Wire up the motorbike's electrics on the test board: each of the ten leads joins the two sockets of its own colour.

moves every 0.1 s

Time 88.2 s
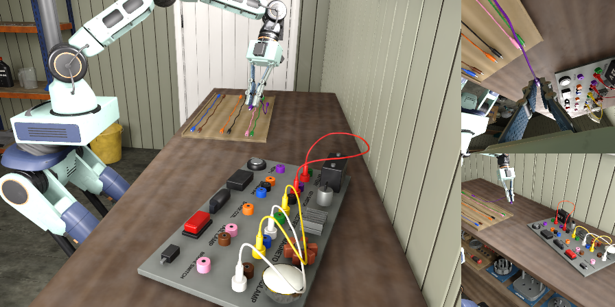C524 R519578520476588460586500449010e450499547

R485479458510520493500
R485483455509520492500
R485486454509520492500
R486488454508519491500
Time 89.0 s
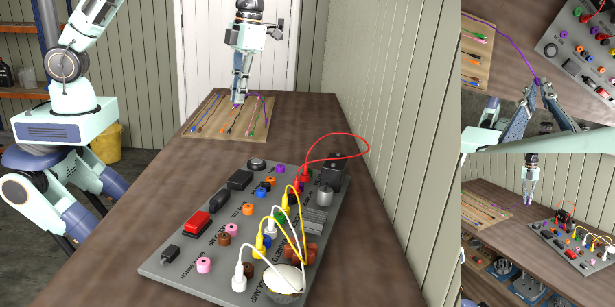C524 R507566483488599494544500410010e436480521

R490489453504520488500e485490481
R491489453503520488500
R492490454502520488500
R497491457500520487500
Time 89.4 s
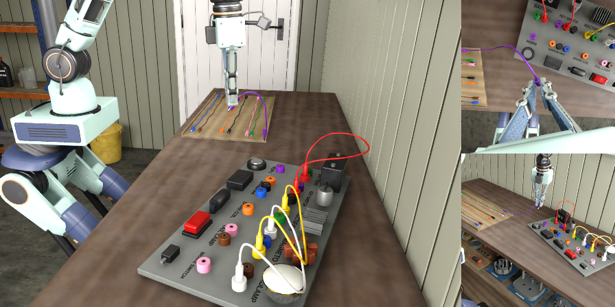C524 R502561460508600502512501401010e430477513

R501494459499520487500
R508498465499521487500
R516503472498521487500
R525507479497521487500
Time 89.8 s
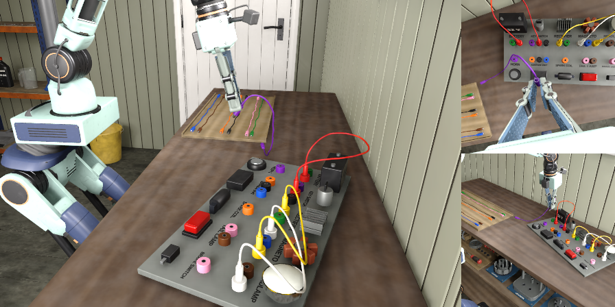C524 R506560444527596495480501402010e427476509

R533511487496520488500
R540516494495519489500
R545518500494519490500
R546521503493519490500e528518523
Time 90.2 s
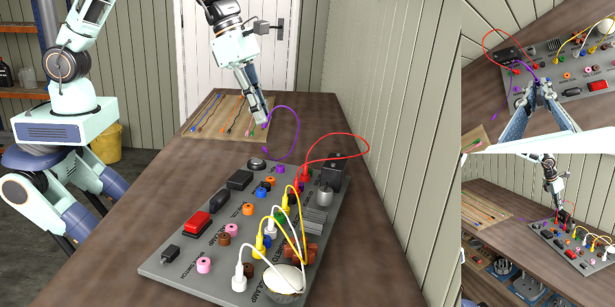C524 R522566440539590480453500412010e434480513

R545523504493518490500e531523527
R539529505492518490500
R529537506491519491500
R519540507491517492500
